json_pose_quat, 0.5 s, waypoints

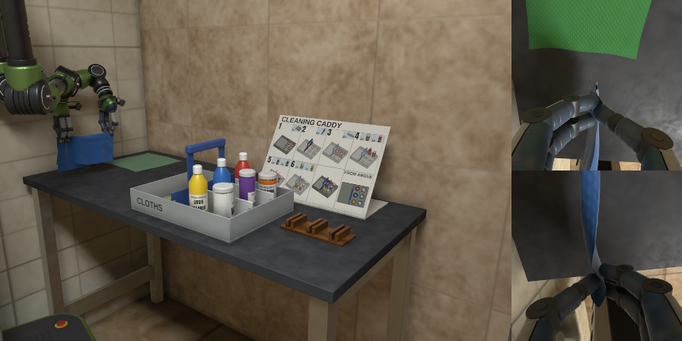R 245 166 171, 0 0 -100, 26 -97 0, 0, tips 0 -5 146, 12 11 147, -12 10 147. L 441 216 169, 0 -1 -100, 26 -97 0, 0, tips 0 5 143, 12 -7 145, -12 -7 145. Base. Camera -110 -1564 489, 57 78 -26, 81 -59 0
{"right": {"position": [0.245, 0.166, 0.171], "rotation": [0.001, -0.991, -0.131, 0.002], "gripper": 0.000, "thumb": [0.000, -0.005, 0.146], "index": [0.012, 0.011, 0.147], "middle": [-0.012, 0.010, 0.147]}, "left": {"position": [0.441, 0.216, 0.169], "rotation": [0.002, 0.991, 0.132, -0.002], "gripper": 0.000, "thumb": [0.000, 0.005, 0.143], "index": [0.012, -0.007, 0.145], "middle": [-0.012, -0.007, 0.145]}, "base": [0.000, 0.000, 0.000]}

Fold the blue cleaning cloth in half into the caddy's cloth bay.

{"right": {"position": [0.242, 0.168, 0.172], "rotation": [0.000, -0.991, -0.131, 0.001], "thumb": [0.000, 0.009, 0.139], "index": [0.012, -0.001, 0.142], "middle": [-0.012, -0.002, 0.142]}, "left": {"position": [0.438, 0.218, 0.169], "rotation": [0.004, 0.991, 0.132, -0.001], "thumb": [0.000, -0.002, 0.140], "index": [0.012, -0.002, 0.142], "middle": [-0.012, -0.002, 0.143]}, "base": [0.020, -0.021, -0.015]}
